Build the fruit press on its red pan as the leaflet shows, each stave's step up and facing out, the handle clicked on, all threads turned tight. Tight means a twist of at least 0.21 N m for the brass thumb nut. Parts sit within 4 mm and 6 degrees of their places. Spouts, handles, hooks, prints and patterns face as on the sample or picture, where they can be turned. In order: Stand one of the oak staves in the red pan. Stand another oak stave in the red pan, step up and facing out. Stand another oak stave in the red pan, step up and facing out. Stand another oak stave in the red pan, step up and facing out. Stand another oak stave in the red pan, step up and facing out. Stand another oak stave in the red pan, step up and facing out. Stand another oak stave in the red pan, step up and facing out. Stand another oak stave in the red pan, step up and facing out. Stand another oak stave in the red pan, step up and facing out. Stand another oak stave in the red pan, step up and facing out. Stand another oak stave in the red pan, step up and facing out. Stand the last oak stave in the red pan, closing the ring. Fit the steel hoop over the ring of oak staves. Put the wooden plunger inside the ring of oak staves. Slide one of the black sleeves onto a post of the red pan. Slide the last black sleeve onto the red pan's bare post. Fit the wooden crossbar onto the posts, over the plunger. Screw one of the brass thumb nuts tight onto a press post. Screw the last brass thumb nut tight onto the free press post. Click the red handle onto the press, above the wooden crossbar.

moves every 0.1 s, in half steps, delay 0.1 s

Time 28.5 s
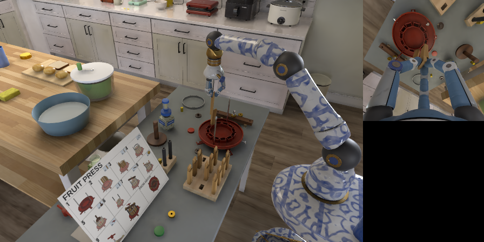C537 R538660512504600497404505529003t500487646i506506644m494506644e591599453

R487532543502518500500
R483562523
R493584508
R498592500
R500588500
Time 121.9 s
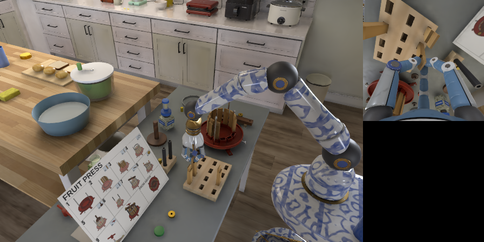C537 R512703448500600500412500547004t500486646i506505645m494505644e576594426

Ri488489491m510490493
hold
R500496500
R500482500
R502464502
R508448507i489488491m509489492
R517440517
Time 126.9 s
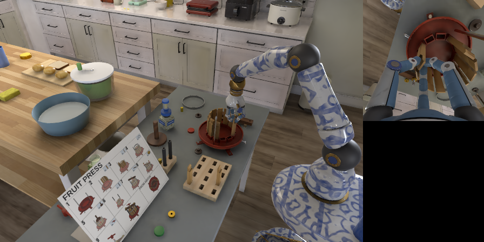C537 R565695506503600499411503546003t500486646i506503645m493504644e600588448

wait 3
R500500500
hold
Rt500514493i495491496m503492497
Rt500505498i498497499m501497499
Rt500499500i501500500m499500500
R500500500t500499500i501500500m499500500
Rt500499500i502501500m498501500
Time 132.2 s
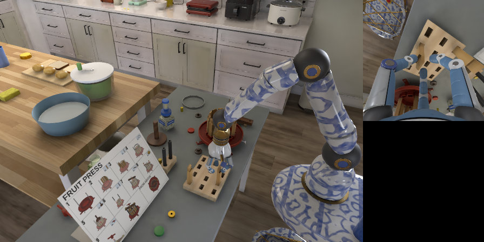C537 R537703434500600501412500547028t500478647i519511647m481511647e591580418

R500500500t500506500i495497500m505497500
Rt500505500i496497500m505497500
Rt500506500i495497500m505497500
Rt500506500i495497500m505497500
Rt500501499i499499499m502499499
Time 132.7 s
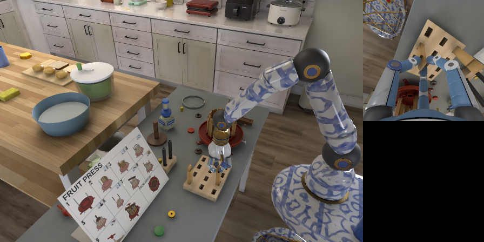C537 R537703434500600501412500547013t500486647i513507647m488507647e591580418

Rt500506496i493495495m508494495
Rt500512493i486491490m514490490
Rt500516491i483489488m517488487
Rt500516491i488490491m513489490
Ri490490493
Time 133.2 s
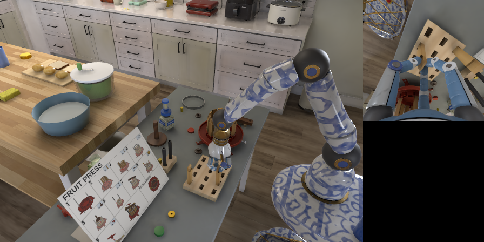C537 R537703434500600501412500547004t500487646i506506644m494506644e591580418

Rt500515492m511489492
Ri491490493
hold
R500496500i491489493m510488492
R500482500
R500466502
R502450508i492489493m509487491
R507440518500504500500
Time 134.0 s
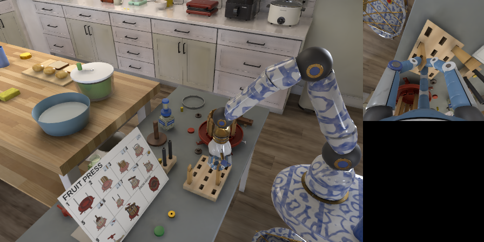C537 R537699434500600501412500547003t500487646i506505644m494505645e593579418

R517444545498510500500
R527450574498516498500
R532452598498522498500t500517491i493489494m508487493
R535450604498524498500
R537448608500524498500
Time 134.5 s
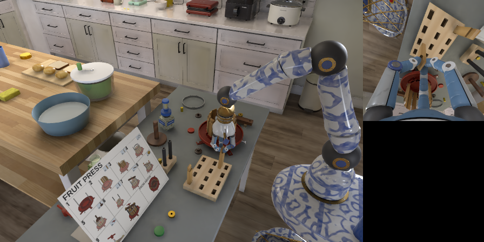C537 R542685448500600499418501557003t500487647i506505644m494504644e602575419

R537448608500524498500
R537448606500524498500t500518490i494489494m507487492
R537448608500524498500
R537448608500524498500i495489495m507487493
R537450604500524498500
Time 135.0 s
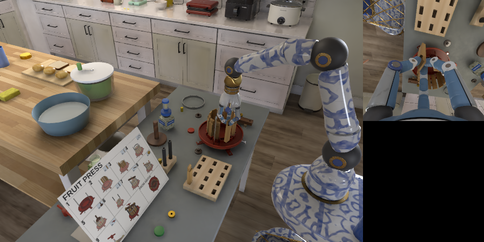C537 R552671477501600498432502573003t500486647i507504644m494504645e605576426

R532456590500522498500
R525466577500518498500
R517492551500512498500i496489495m506487493
R510524529
R503558514
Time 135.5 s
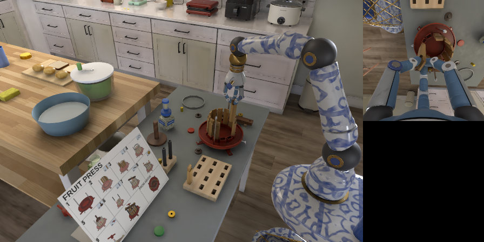C537 R560662499502600496446504584003t500486647i507504644m494504645e603580435

R500584504
R500594500500502500500
R498586500
R500564500t500519489i497488495m505487493
R500542500
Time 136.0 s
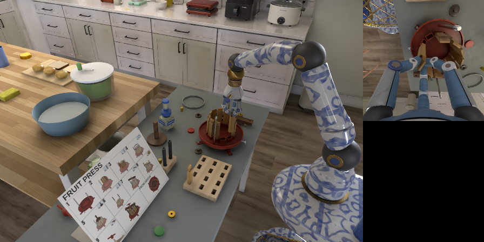C537 R560682500503600496447505585003t500486647i507504644m494504645e599585441

R500520500
R500506500
hold
hold
R500500500
hold
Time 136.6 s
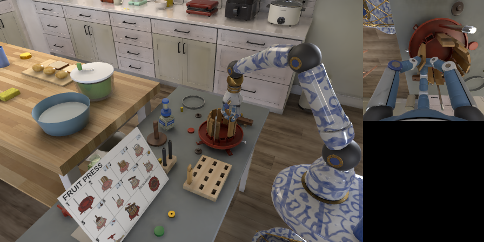C537 R560688500503600497447504585003t500486647i507504644m494504645e598586442

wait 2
R500502498500500502500
R500506498500500504500
R500508498500500504500
R500510500
R500510502500500502500
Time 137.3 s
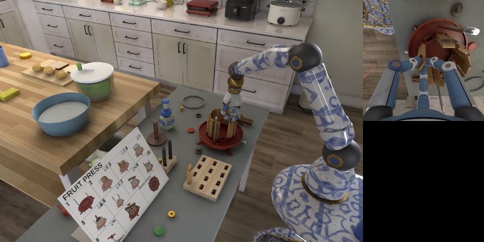C537 R560690500500600497447503585003t500486647i507504644m494504645e598586442

R500510502
R502510500
R500510500
R500510500
R500510500
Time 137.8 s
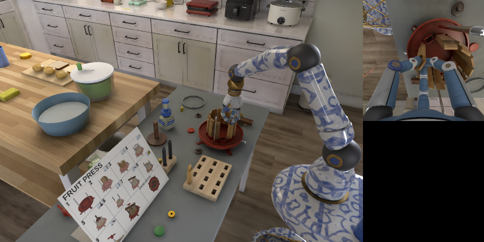C537 R560692500500600497447503585003t500486647i507504644m494504645e598587443

R500510500
R500510500
R500510500
R500510500
R500508500
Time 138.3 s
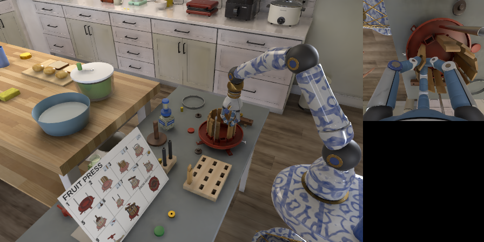C537 R560695500500600497447503585003t500486647i507504644m494504644e597588444

R500500500
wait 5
Rt500515492i497492497m504490496
Rt500505498i499497499m501497499
R500498500t500499500i501500500m499500500
Rt500499500i501501500m499501500
Rt500499500i502501500m498501500
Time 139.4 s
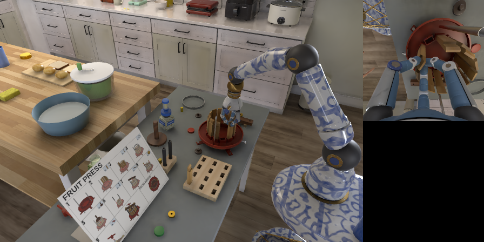C537 R560695500500600497447503585006t500484647i507505644m493505645e597588444

Rt500499499i503501500m498501500
Rt500495499i507503500m493503500
Rt500490499i510505501m489505501
Rt500493500i509505502m490505501
Rt500497500i507504502m493504501
Rm496502501
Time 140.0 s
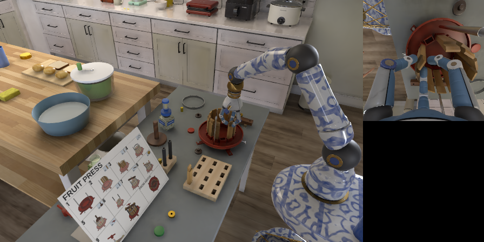C537 R560695500500600497447503585026t500476646i517510645m484510645e597588444

hold
hold
R502478500
R502456496
R503456478500498500500
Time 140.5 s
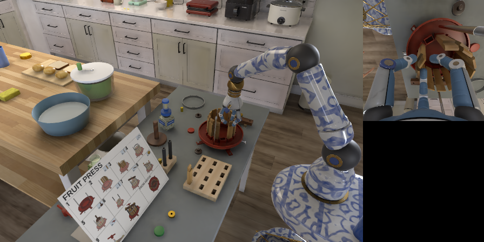C537 R560692500500600497447503585031t500476646i520512646m480512646e597587444

R501472456500494500500
R501486426500490500500
R502496400500486500500
R493502384500482500500
R479504381500480500500
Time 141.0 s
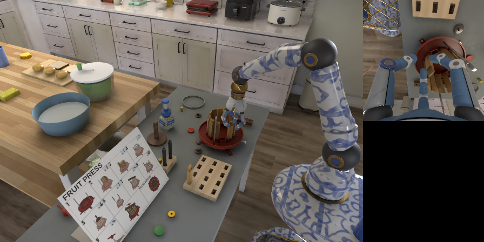C537 R560687482499600497440502580031t500476646i520512646m480512646e603579433

R453504389500480500500
R430504400500478500500
R407504418500478500500
R395504430500478500500
R392506437500478500500
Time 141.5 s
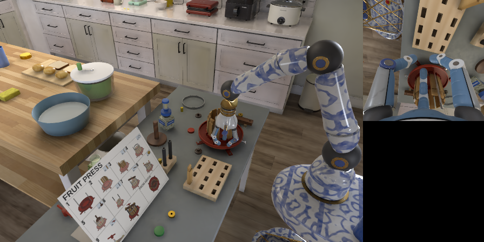C537 R543688456500600499426501567031t500476646i520512646m480512646e601577423

R390504439500480500500
R392504439500480502500
R394504440500480502500
R409506450500482502500
R425510461500486502500
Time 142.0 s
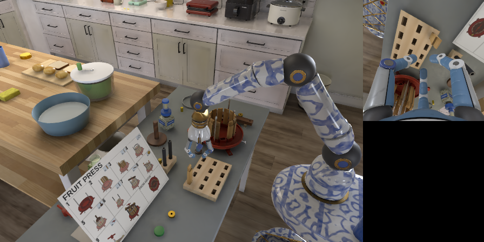C537 R515689440501600499415501552031t500476646i520512646m480512646e584585421

R454518475500490502500
R481524489
R496518498
hold
hold
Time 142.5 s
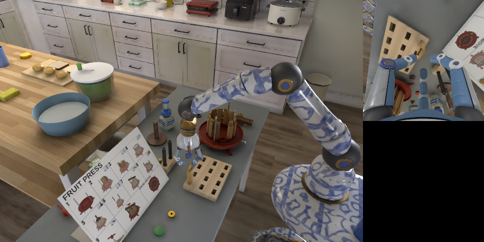C537 R506694436500600499412501547031t500476646i520512646m480512646e576592420

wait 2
R500500500
R500504500
R500518500
R500532500
R498538500
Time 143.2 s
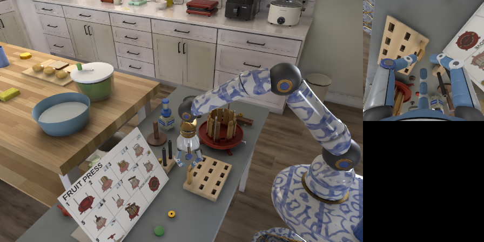C537 R506697436500600499412501547031t500476646i520512646m480512646e576592420

R500534500
R500520500
hold
hold
Rt500502500i498499500m502499500
Rt500504500i496498500m504498500
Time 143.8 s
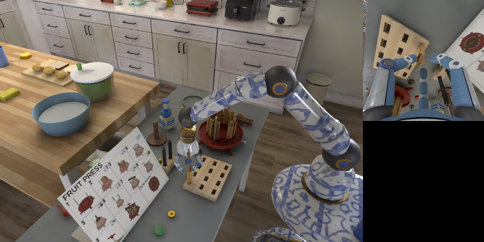C537 R506702436500600499412500547031t500476646i520512646m480512646e573595421

Rt500504500
Rt500504500i496497500m504498500
Rt500504500i496497500m504498500
Rt500504500i496497500m504498500
Rt500504500i496498500m504497500
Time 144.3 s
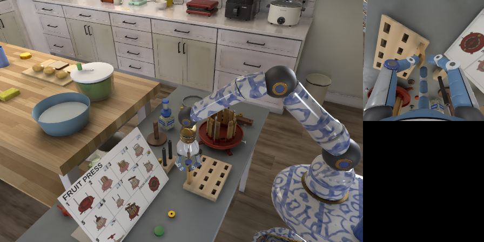C537 R506702436500600499412500547019t500482646i515508647m485509647e573595421

Rt500504500i496498500m504497500
Rt500504500i496498500m504497500
Rt500499500i496497500m504497500
Rt500499500i500499500m505497500
Rm505497500
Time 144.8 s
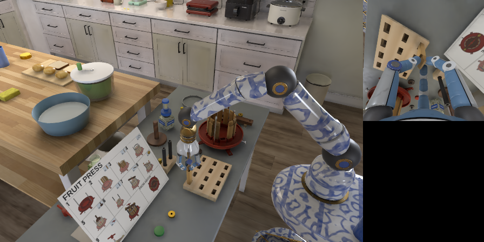C537 R506702436500600499412500547010t500484647i510506647m490506647e573595421

Rm506497499
Rt500504498i495497497m505497497
Rt500510495i487493493m510493492
Rt500516492i481489488m515489488
R500500500t500516492i482490488m515489488
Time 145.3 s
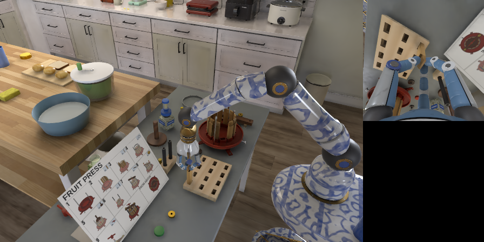C537 R506702436500600499412500547004t500485646i507504645m495504646e573595421

hold
Ri484490489
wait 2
R500482500
R502462500
R510446505500502500500
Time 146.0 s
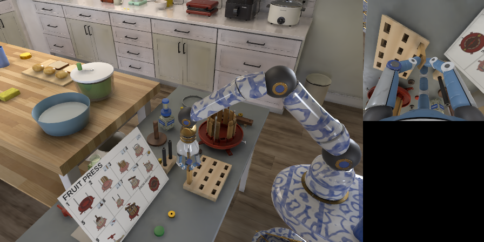C537 R506701436500600499412500547003t500486646i506504645m495504646e574594421

R523440513500508500500m516490488
R550446529500518500500
R577454547500526500500
R592454564498532498500t500514493
R591452576498538498500
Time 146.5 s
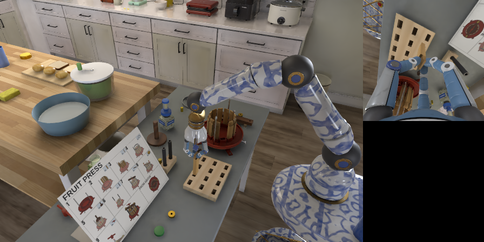C537 R516688442499600500418500557003t500486646i506504645m495504646e585585420

R580452589498540498500
R570452600498540496500
R561450606498538496500
R555450609498538496500
R553450611498538498500
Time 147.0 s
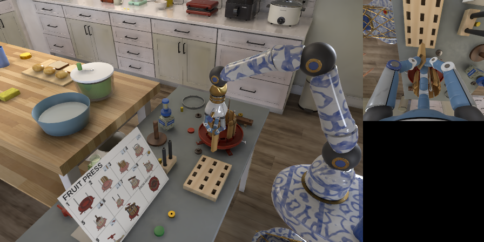C537 R536675465500600497442502582003t500486646i506504645m495504646e598578424

R553452609500538498500
R550456601500536498500
R544462589500532498500
R532484566500524498500
R521510541500514498500
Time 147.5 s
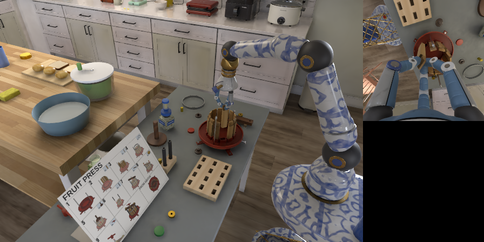C537 R550663492500600496472504596003t500486646i506504645m495504646e600581433

R509548517500506498500
R502580506
R498596502
R498594500
R500574498
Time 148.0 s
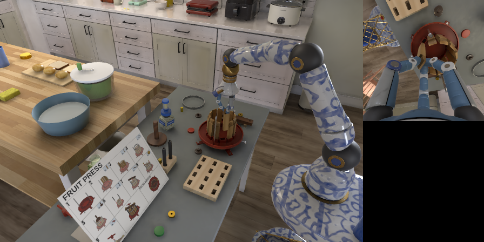C537 R553677498501600495479505598003t500486646i506504645m495504646e596585439

R500548498
R500520500
R500506500
hold
R500500500
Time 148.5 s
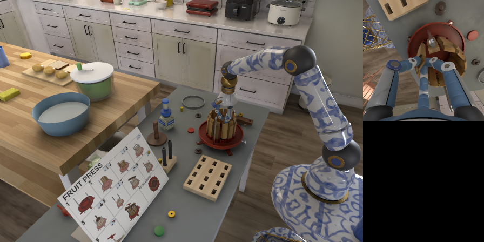C537 R553688498501600496479505598003t500486646i506504645m495504646e594588441

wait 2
R500500500502508502500
R500500498502520504500
R500502498502524504500
R502504500502522504500
R502506500502516502500
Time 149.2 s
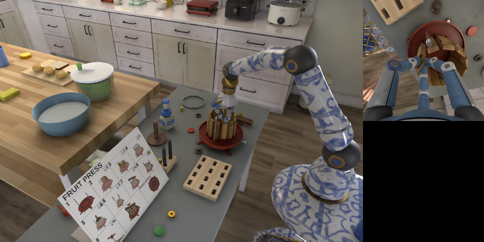C537 R553688498499600497489503599003t500486646i506504645m495504646e594587440

R502508500
R500512500
R500512502
R500510500
R500510500
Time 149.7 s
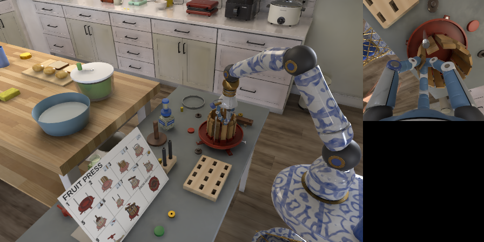C537 R553691498498600498496502600003t500486646i506504645m495504646e593587440

R500510500
R500512500
R500512498
R500510500
R500508500
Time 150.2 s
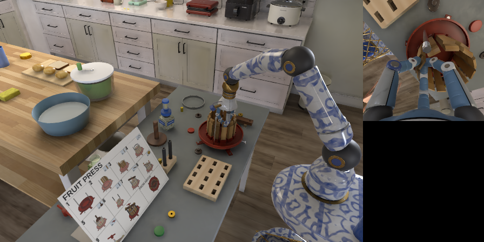C537 R553694498498600498496502600003t500486646i506504645m495504646e593588441

R500500500
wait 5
Rt500513493i486491490m514491489
Rt500506497i493496496m507496496
Rt500499500i500500501m500500501
R500498500t500499500i501500500m499500500
Rt500499500i502501500m499501500
R500500500t500498500i502501499m498501499
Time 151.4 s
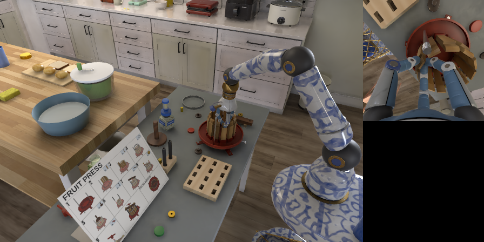C537 R553694498498600498496502600007t500484646i508505646m494505646e592588441

Rt500497499i503501499m497501499
Rt500490500i510505501m487507500
Rt500492500i511506501m487506501
Rt500496500
Ri505503501
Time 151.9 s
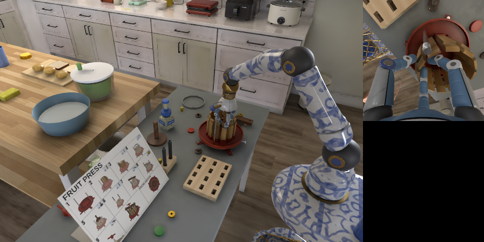C537 R553694498498600498496502600028t500475646i517510646m483511646e592588441

Rt500501500
hold
Ri501500500
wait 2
R500478500
R500452500
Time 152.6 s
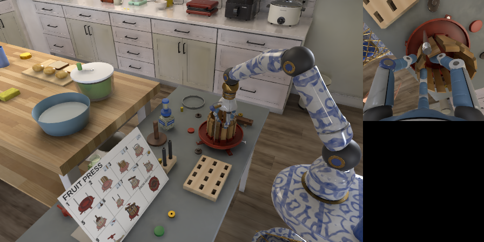C537 R553694498498600498496502600032t500476646i521512647m480512647e592588441

R498426504
R489414511t500497500i503502500m497502500
R464422530t500491500i508505500m492505500
R439442550500498498500t500486500i512507500m487507500
R424460565502498496500t500485500i514508500m486508500
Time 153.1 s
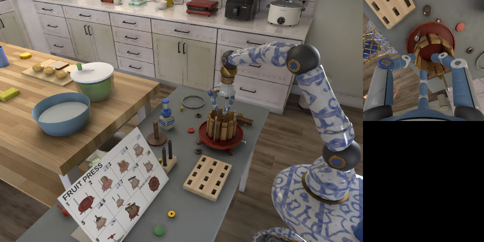C537 R548675502498600498496502600042t500470646i525514647m475514647e595586439

R420474569
R433500556
R450526541502500500500
R471538524
R489536511
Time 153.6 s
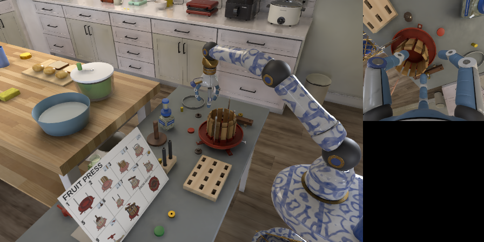C537 R531674516500600499495501600069t500457646i537521647m463521647e582605452

R498522504
hold
hold
R500500500
hold
B503495500
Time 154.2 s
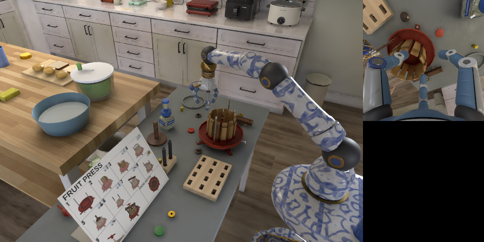C537 R530678517500600500495500600069t500457646i537521647m463521647e581607453

B509486500
B515476500
B521467501
B526459501
B530452501
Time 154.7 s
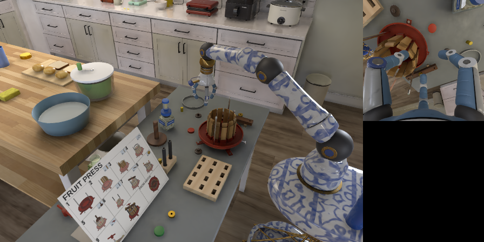C537 R529678530500600500495500600069t500457646i537521647m463521647e580607464

B533447500
B535444501
B536443501
B535443501
B534446500
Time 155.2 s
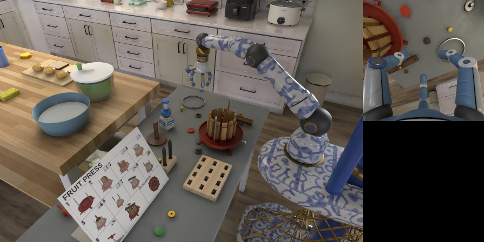C537 R526678563500600500495500600069t500457646i537521647m463521647e578607496

B531450500
B527457501
B523464501
B517472500
B511482500
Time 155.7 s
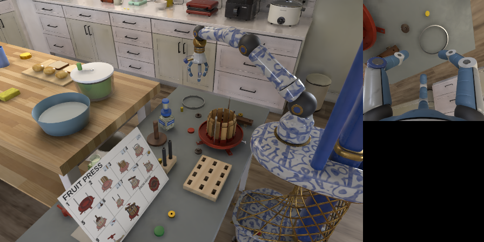C537 R524678591500600500495500600069t500457646i537521647m463521647e576607526

B505492500
hold
hold
hold
hold
